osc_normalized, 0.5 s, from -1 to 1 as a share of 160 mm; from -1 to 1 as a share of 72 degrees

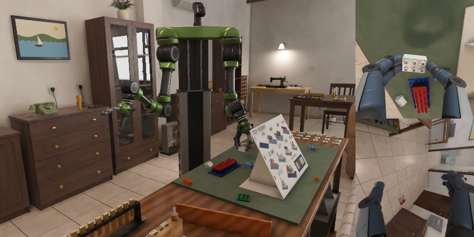R 467 -593 1056, 61 -60 -52, 36 -38 85, 126, tips 0 -75 146, 12 74 147, -12 74 147. L 525 129 881, 0 0 -100, 91 41 0, 41, tips 0 29 144, 12 -30 146, -12 -30 146. Base. Camera 1833 -483 1350, -96 17 -20, 18 98 -3

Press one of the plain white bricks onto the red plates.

[0.003, -0.002, -0.002, 0.000, 0.000, 0.000, -1.00, 0.000, 0.000, 0.000, 0.000, 0.000, 0.000, 0.000, 0.000, 0.000, 0.432, -0.577, -0.002, -0.005, 0.007, 0.122, 0.58, 0.000, 0.000, 0.000, 0.000, 0.000, 0.000, 0.000, 0.000, 0.000, 0.000, 0.000, 0.000]
